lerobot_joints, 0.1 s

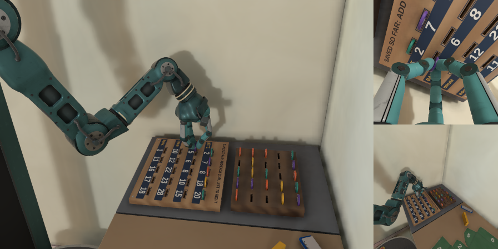R joints -58 20 101 -29 -90 -141, 361 347 48, 3 1 -100, -98 -18 -3, 1, tips 0 -11 153, 7 4 150, -6 4 151. Torso joints 523. Base. Camera 679 -511 628, -32 81 -49, 94 35 -4
{"j1.pos": -58.2, "j2.pos": 19.7, "j3.pos": 101.2, "j4.pos": -29.3, "j5.pos": -90.0, "j6.pos": -140.6, "grip.pos": 1, "thumb_x.pos": 0.0, "thumb_y.pos": -11.3, "thumb_z.pos": 152.5, "index_x.pos": 6.8, "index_y.pos": 3.9, "index_z.pos": 150.1, "middle_x.pos": -6.2, "middle_y.pos": 3.6, "middle_z.pos": 151.1, "t1.pos": 523.0, "forward.pos": 0.0, "left.pos": 0.0, "turn_left.pos": 0.0}

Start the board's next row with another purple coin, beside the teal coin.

{"j1.pos": -58.2, "j2.pos": 19.6, "j3.pos": 101.1, "j4.pos": -29.2, "j5.pos": -89.8, "j6.pos": -140.5, "grip.pos": 0, "thumb_x.pos": 0.0, "thumb_y.pos": 6.7, "thumb_z.pos": 142.5, "index_x.pos": -1.2, "index_y.pos": -6.1, "index_z.pos": 143.1, "middle_x.pos": 3.8, "middle_y.pos": -8.4, "middle_z.pos": 142.0, "t1.pos": 523.0, "forward.pos": -0.1, "left.pos": 0.0, "turn_left.pos": 0.0}
